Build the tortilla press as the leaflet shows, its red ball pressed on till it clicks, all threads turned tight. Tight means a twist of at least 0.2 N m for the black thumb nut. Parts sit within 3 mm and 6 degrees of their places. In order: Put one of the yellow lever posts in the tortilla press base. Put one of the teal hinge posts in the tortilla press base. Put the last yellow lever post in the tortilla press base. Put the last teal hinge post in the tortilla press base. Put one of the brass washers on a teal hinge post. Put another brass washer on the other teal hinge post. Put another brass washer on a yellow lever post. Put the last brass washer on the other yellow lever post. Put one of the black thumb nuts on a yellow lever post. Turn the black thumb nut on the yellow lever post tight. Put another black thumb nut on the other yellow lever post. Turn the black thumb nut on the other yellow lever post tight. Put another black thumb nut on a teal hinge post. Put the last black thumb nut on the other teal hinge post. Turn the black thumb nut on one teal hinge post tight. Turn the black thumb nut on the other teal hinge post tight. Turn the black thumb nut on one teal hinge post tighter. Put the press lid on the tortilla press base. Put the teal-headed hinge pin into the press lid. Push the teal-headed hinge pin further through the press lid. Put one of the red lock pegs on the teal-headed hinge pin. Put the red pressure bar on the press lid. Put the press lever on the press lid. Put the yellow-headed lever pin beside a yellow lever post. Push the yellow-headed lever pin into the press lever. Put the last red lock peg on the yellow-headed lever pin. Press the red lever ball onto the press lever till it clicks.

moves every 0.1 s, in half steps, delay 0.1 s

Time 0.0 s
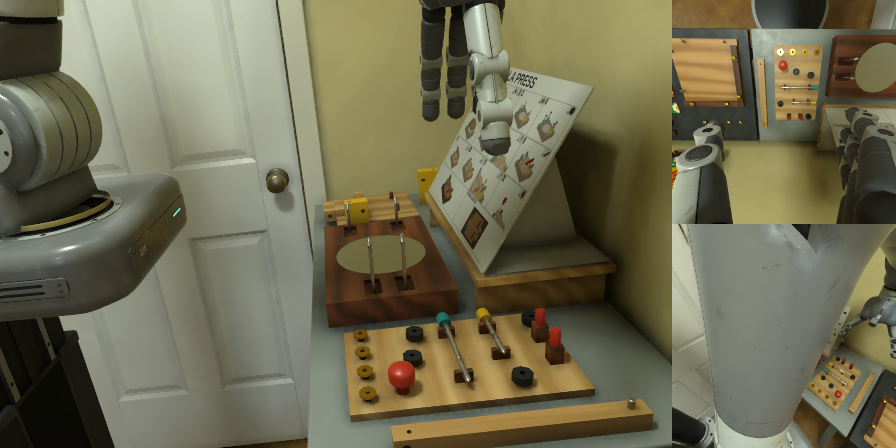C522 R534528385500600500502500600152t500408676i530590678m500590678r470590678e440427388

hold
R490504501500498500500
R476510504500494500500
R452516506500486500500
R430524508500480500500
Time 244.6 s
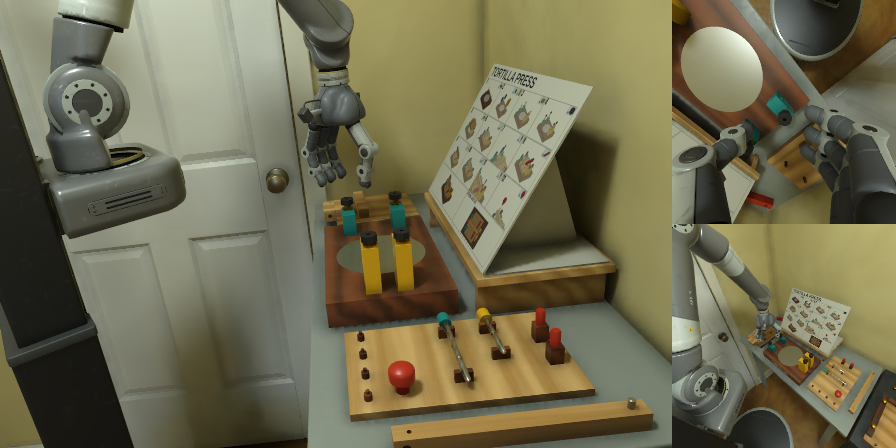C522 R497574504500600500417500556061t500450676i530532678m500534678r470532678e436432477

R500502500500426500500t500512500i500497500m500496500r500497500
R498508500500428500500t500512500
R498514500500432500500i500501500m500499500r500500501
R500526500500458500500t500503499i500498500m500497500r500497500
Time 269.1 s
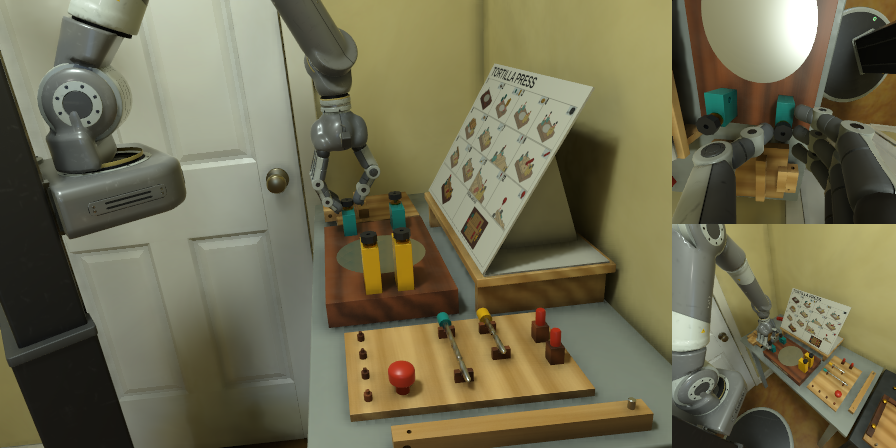C522 R497586504500600500400500492024t500474676i530521678m500522679r470522678e448437472

R500500500500570500500t500515495i500493497m500492497r500494498e488498525
R500500502500600500500t500527489i500488495m500487495r500489496
R500500502500612500500t500529486i500486494m500484493r500487495
R498500502500614500500t500526487i500491496
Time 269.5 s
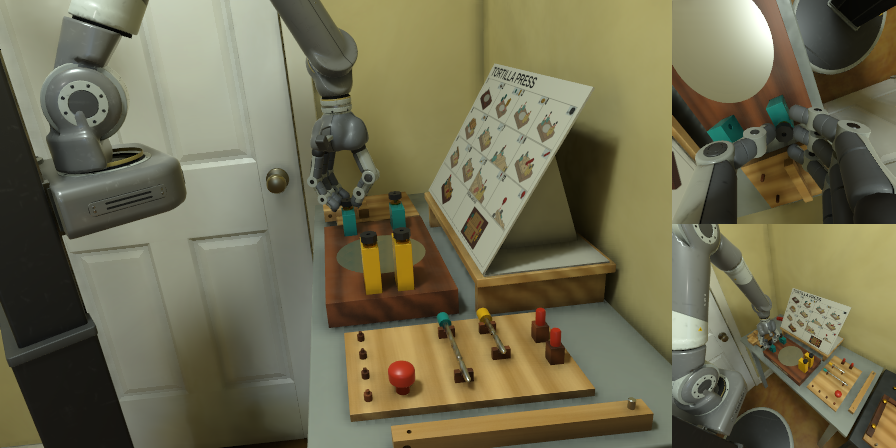C522 R497586504500600500413500550019t500479675i530512675m500521678r470514675e446437477

R496498504500614500500t500523490i500495499m500480493r500495498
R497498506500614500500t500519493i500499501m500480494r500499501
R499498506498614500500t500517493i500501501m500481494r500501501
R499498506498614500500t500515494i500502502m500482495r500503502
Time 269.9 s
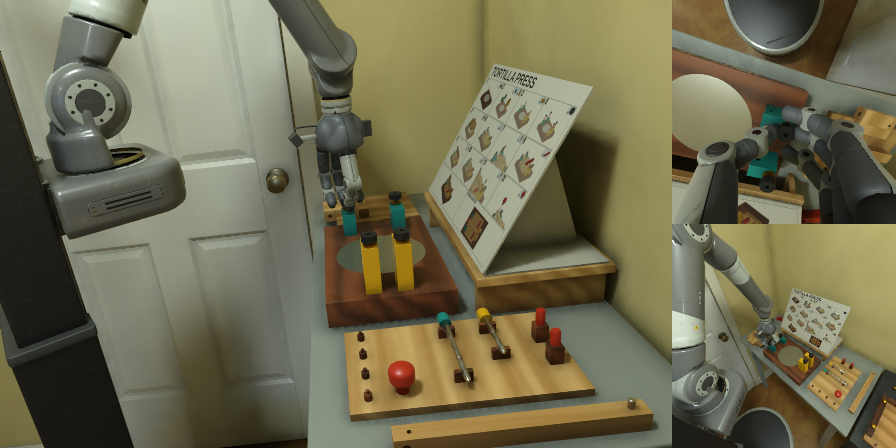C522 R497587503499600500494500600019t500481674i530506673m500523678r470508674e443437485

R500498506500614498500t500512496i500504502m500486497r500504502e481504542
R502498504500614498500t500508497i500505502m500488497r500505502
R502500504498614500500t500506498i500505502m500490497r500505502
R504500502498614500500t500504499i500505502m500492498r500505502
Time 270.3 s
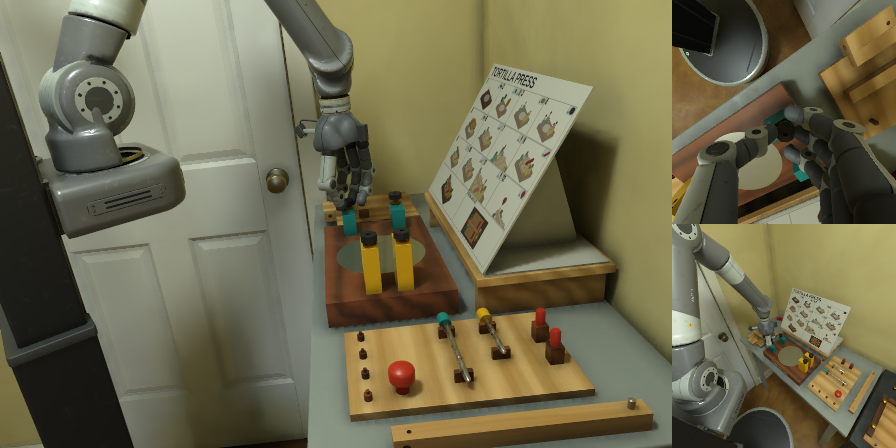C522 R496586504500600500573500568020t500479675i530511675m500522679r470513676e439438493

R504500500500614500500t500502499i500505502m500493498r500505502
R502500500500614500500r500504501
R502502498498614500500t500503499
R500502498498614500500m500493498e478516548
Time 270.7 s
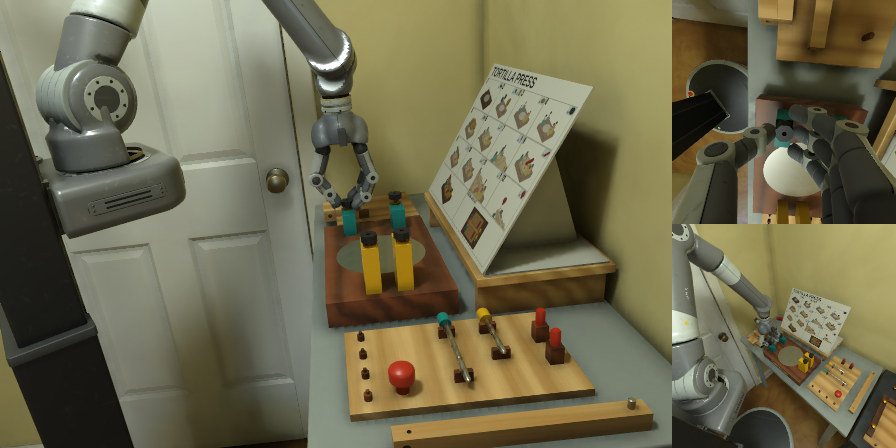C522 R497586504499600500599501487021t500477676i530515677m500521679r470518677e436440501

R500500498500614500500t500507498i500499500m500492498r500499500
R500500498500614498500t500509497i500498499m500491497r500498499
R500502498498614500500
R498502498498614500500t500510497i500498499m500491497r500497499
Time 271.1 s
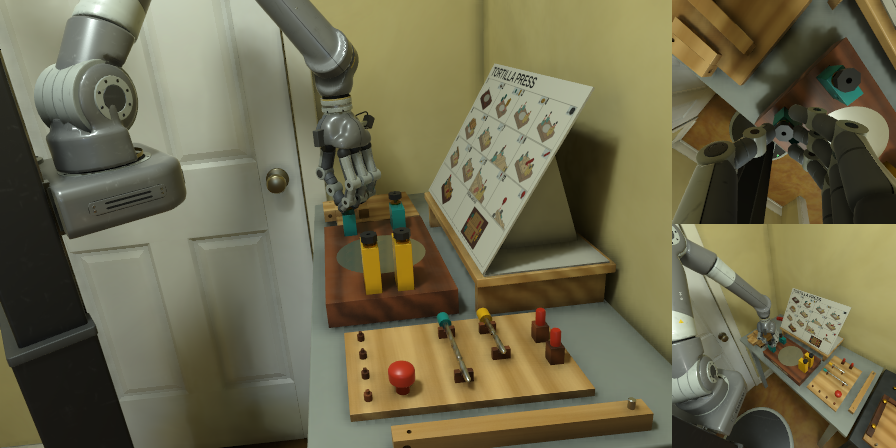C522 R497586504500600500562500422020t500477676i530514677m500521679r470517677e432443509

R498500498500612500500t500509497r500498500e475532556
R498500496500612500500
R498502496498614500500
R498502498498614500500t500508497r500501500
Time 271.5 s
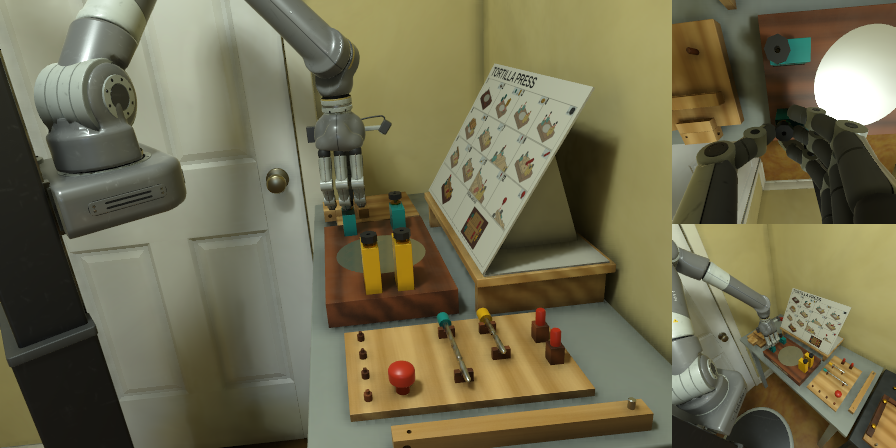C522 R497586504500600500480500402020t500477676i530513676m500521679r470515677e427450521

R498502498500614500500t500507498i500501501m500492498
R496500498500606500500t500506498
R496500498500566500500r500501500
R498502498t500506498
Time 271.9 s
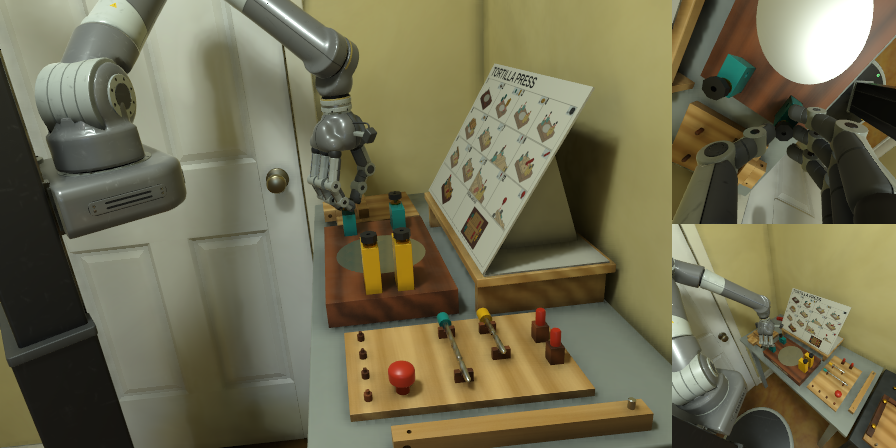C522 R497586504500600500414500449020t500477676i530514677m500521679r470516677e421461534

Ri500501500m500494498r500501501
Rt500505499
Rt500504499m500495498r500501500
R498500498t500501500m500498500r500500499
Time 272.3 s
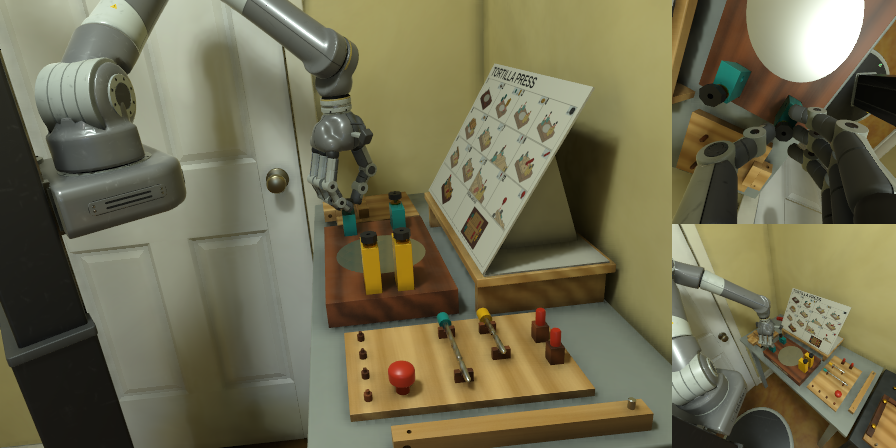C522 R497586504500600500414500450021t500477676i530515677m500521679r470517677e421461534

Rt500499500m500501500
R498498498t500498500i500502500m500502500r500502500
R498498498498494500500t500497500i500503500m500504500r500504500
R498498500498456500500t500496499i500505500m500505500r500505500
R500498500500414500500t500494499i500511501m500507500r500508501
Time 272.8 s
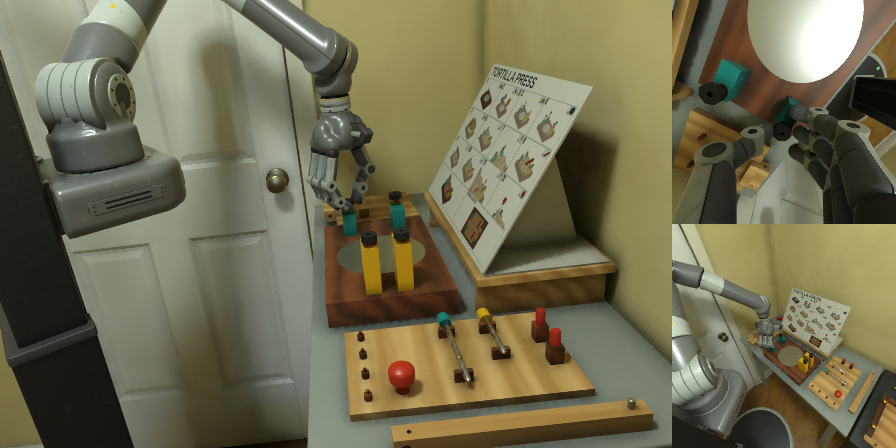C522 R496586503500600499417500444027t500473677i530517677m500523679r470519677e421461534

R502498498502396502500t500494499m500504499r500507501
R502498498500394502500t500497500r500506501
R502498500500394500500t500500501i500504500
R500498502500394500500t500501500i500502500
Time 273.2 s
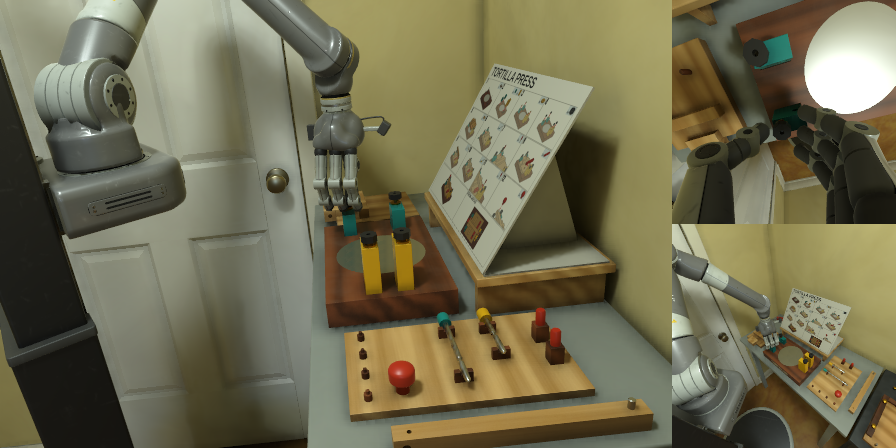C522 R497586504500600500491500400036t500468676i530527678m500528678r470527678e427449521

R500500500500396500500
R502500500502396500500t500501500
R500500500502396502500
R500498500500402500500
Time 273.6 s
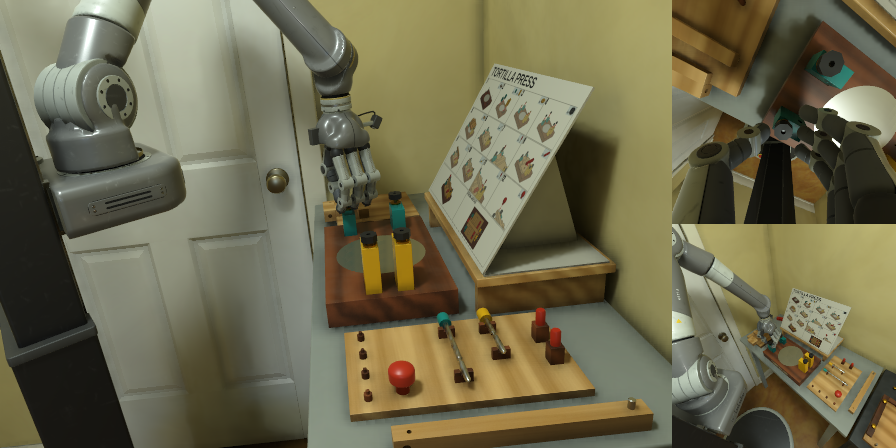C522 R497586504500600500558500419036t500469676i530528678m500528678r470527678e430444512

R502498500500440500500
R500500500500480500500
hold
hold
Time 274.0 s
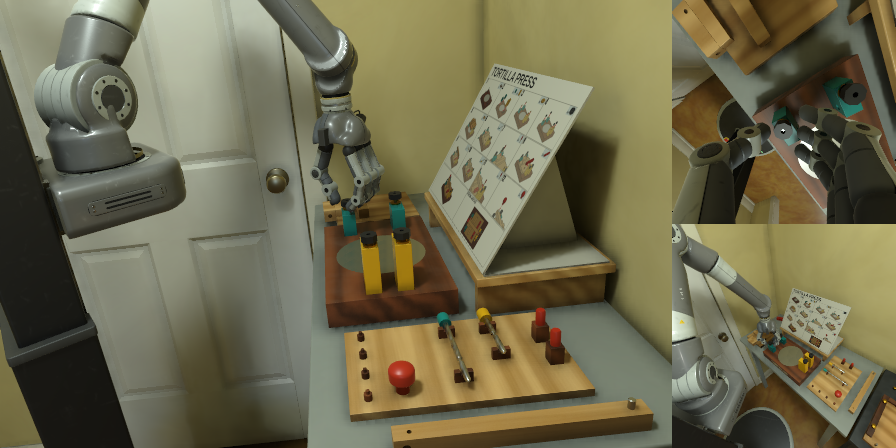C522 R497586504500600500584500446035t500470676i530528678m500528678r470527678e433441506

Rt500505500i500496500m500496500r500497501
R500502500i500495500m500495500r500496501
Rt500505500i500495500m500495500r500496500
R500502500500504500500t500505500i500495500m500495500r500494500
R500500500500518500500t500505500i500495500m500495500r500495500
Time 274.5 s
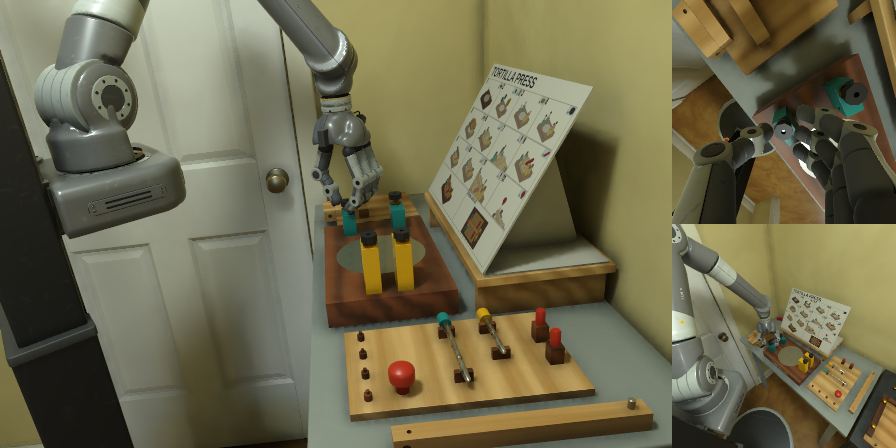C522 R497586504500600500584500445026t500474676i530523678m500524678r470524678e433441506

R500500500500538500500t500507498i500497499m500497499r500496499
R500500500500564500500t500516493i500493497m500492497r500493497e487516533
R500502500500586500500t500525488i500490495m500487495r500489495
R500500500500596500500t500524489
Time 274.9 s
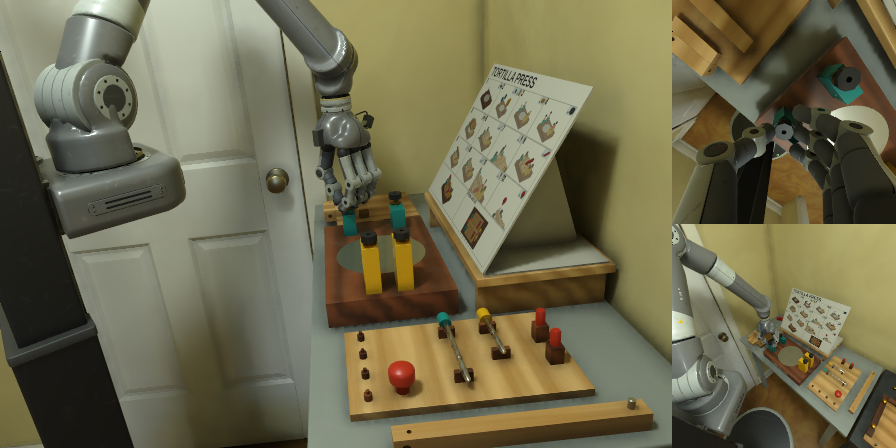C522 R496586504499600500558500418022t500477675i530517676m500522678r470517677e431444513

R502498496500598500500t500523490i500493498m500484495r500492498
R503498494498598500500m500482494r500496499
R501498494498598500500t500521491r500498500
R499500492500600498500t500519493i500500501m500483495r500501501
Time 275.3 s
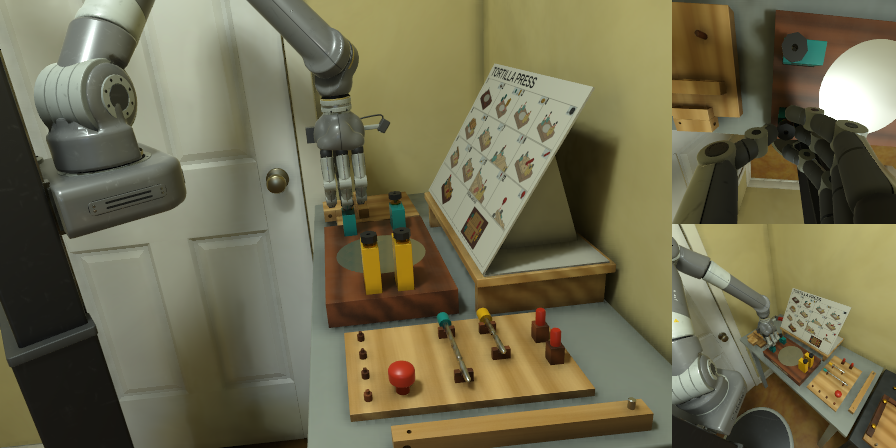C522 R496586505499600500487500401020t500480674i530509673m500524678r470508674e426451523

R499500492500600498500t500516494i500502501m500484495r500502501
R497498492500598500500t500515494i500503501m500486495r500503501
R498500494500592500500t500513495i500504501m500489497r500504501
R497500492500556500500t500511496i500504502
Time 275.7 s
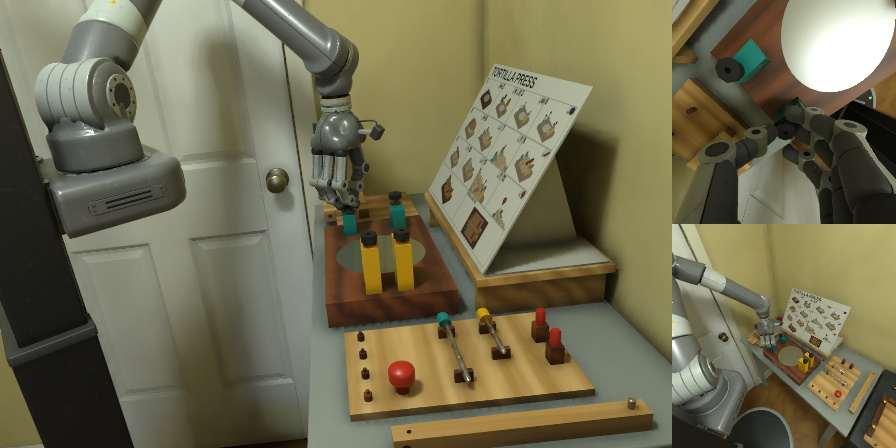C522 R497586505500600500429500430021t500479675i530510674m500523678r470509674e423457531

R497500492500520500500t500510496m500490497r500503501
hold
Rr500502501
Rt500508497m500493498
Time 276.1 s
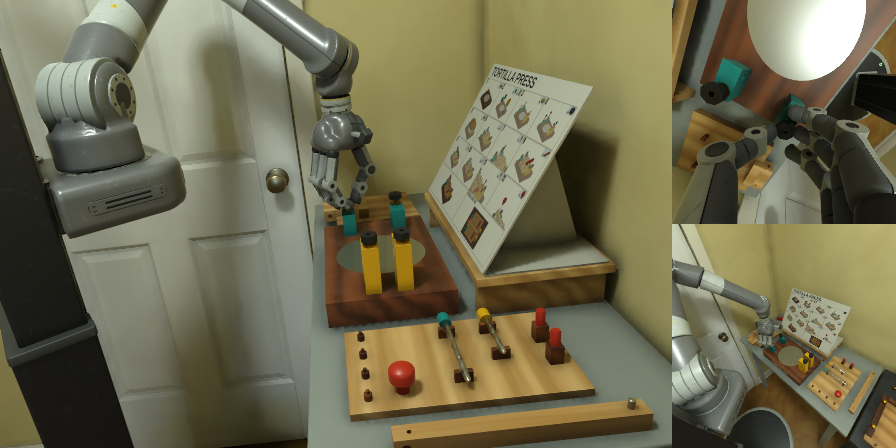C522 R497586505500600501413500450021t500478675i530514676m500522678r470513675e421461534

R497498492t500503499m500498499r500499500
Rt500499500m500501500r500500499
R498498494t500498500i500502500m500502500r500501500
R498494496t500498500i500504500m500504500r500504500
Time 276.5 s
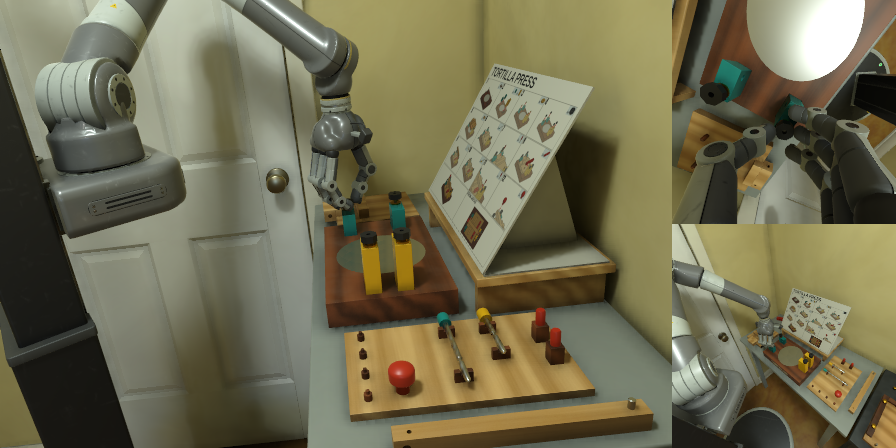C522 R497586504500600500413500450024t500476676i530514676m500523678r470513675e421461534

R498480500500494502500t500497499i500505500m500505500r500505500
R502468502500484500500t500494499i500510501m500505500r500511501
R508468503500460500500t500495500i500510501m500502500r500510502
R510476503500438500500i500508501r500509502
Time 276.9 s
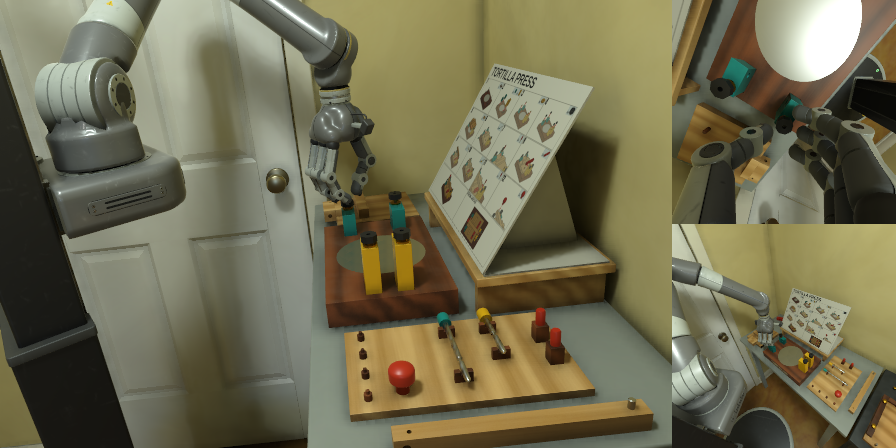C522 R497580505500600500422500437034t500471675i530523677m500528678r470523676e420456530

R512486501500428500500
R510494499500426500500i500502501r500503501
R512498499500426500500
R512498501500426500500
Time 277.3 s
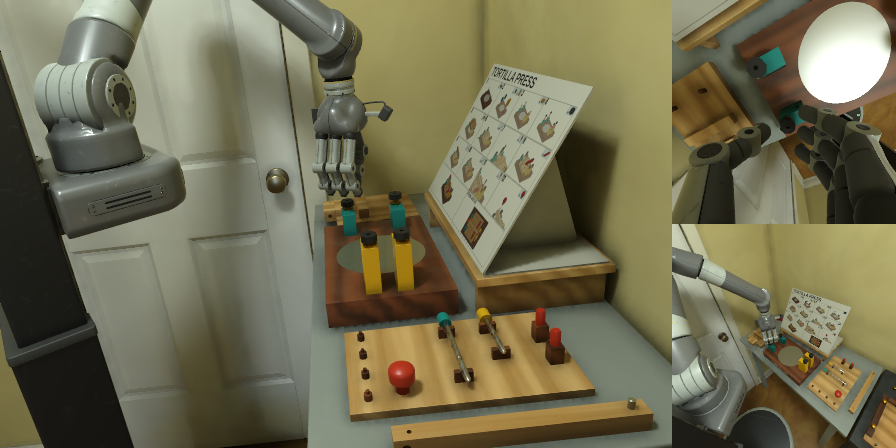C522 R500579505500600500468500405035t500470676i530528678m500528678r470527678e424449521

R512498499500426500500
R510498499500426500500
R510496501500426500500
R510496501500426500500e516486471
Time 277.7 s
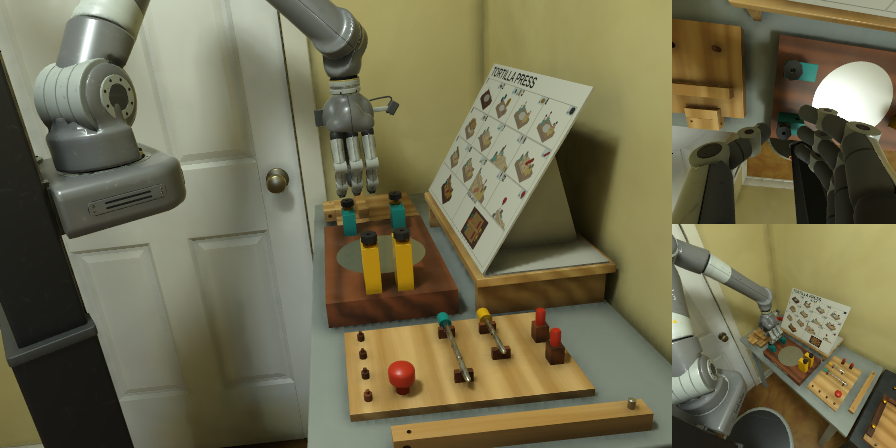C522 R502578505500600500525500403035t500470676i530528678m500528678r470528678e428444513

R510498499500426500500e518488472
R510498499500426500500e520488470
R512498499502426500500e519488468
R512498499502426500500
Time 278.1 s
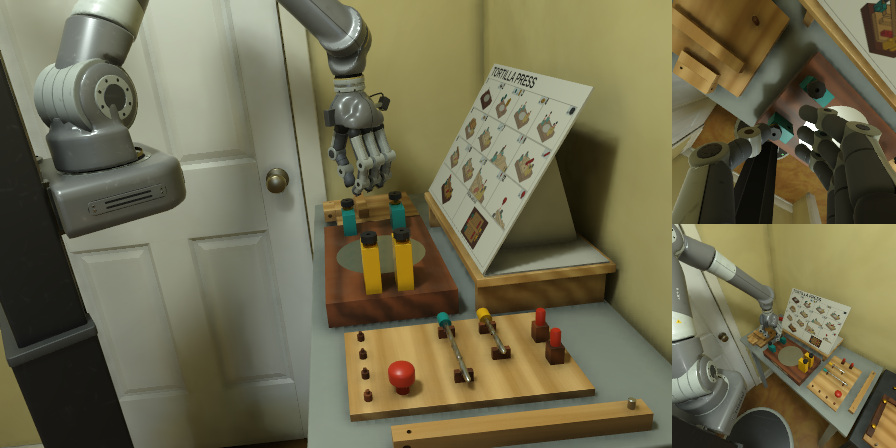C522 R505578505500600500574500432035t500470676i530528678m500528678r470528678e432441507

R512498501500426500500
R510498501500426500500
R510498501500426500500
R512496499500426500500
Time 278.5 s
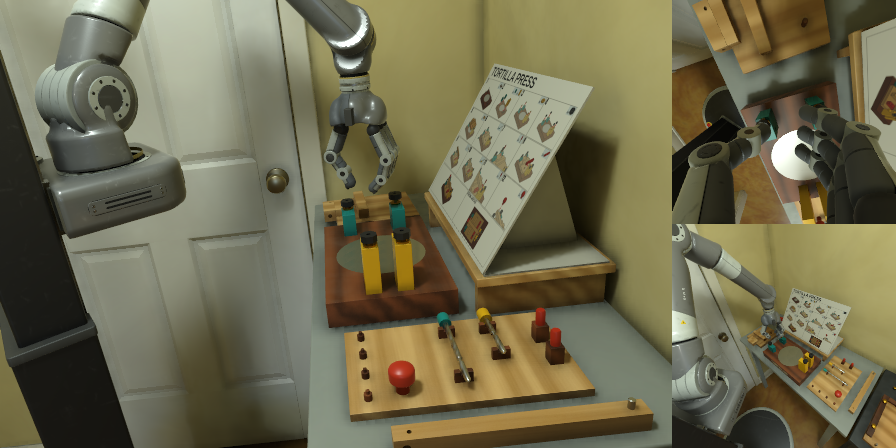C522 R507577505500600500599500483035t500470676i530528678m500528678r470528678e436440501

R510498499500426500500
R510498499500428500500
R512498499500426500500
R512498499500426500500
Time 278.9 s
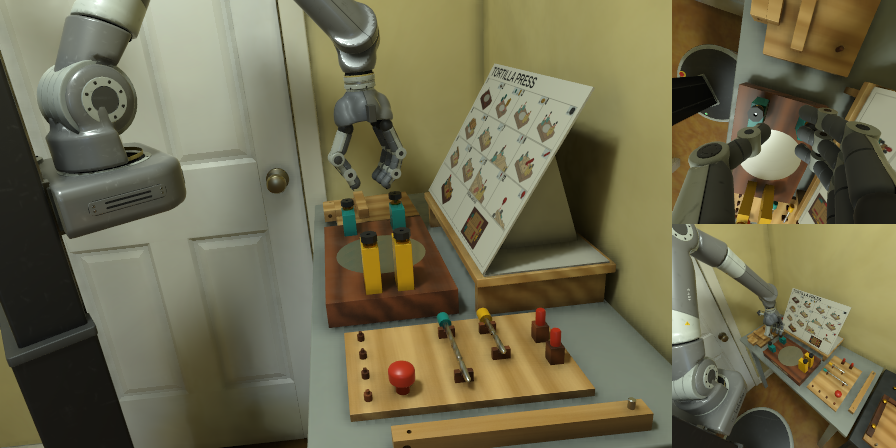C522 R510577505500600500592500540035t500470676i530528678m500528678r470528678e440439495

R510498501500426500500
R510498501500426500500
R510498499500426500500
R512498499500426502500e513502483
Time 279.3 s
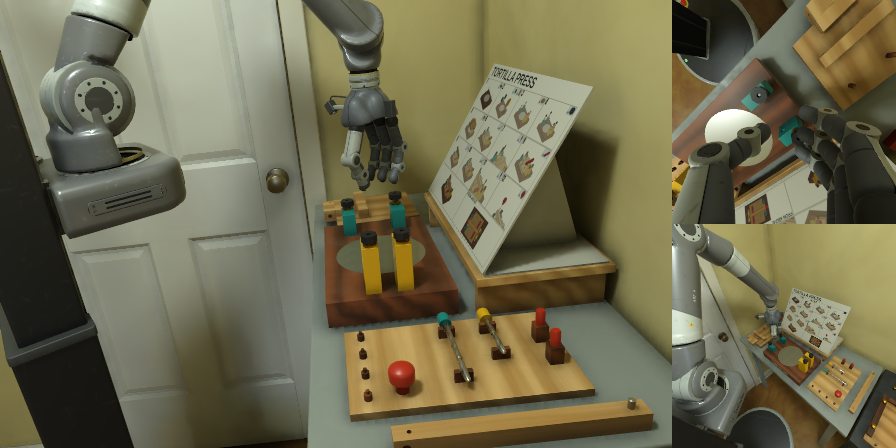C522 R512577505500600500561500579035t500470676i530528678m500528678r470528678e442438491

R512496499500426502500e513502485
R510498501502426500500e513500483
R510498499502426500500
R512498499500426500500
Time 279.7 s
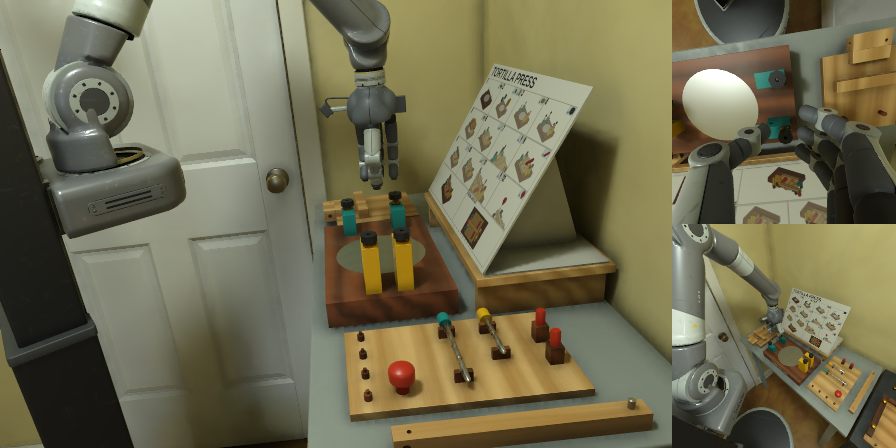C522 R514576505500600500501500600035t500470676i530528678m500528678r470528678e446439486

R512498499500426500500
R510498501500426500500
R510498499500426500500
R512498499500426500500
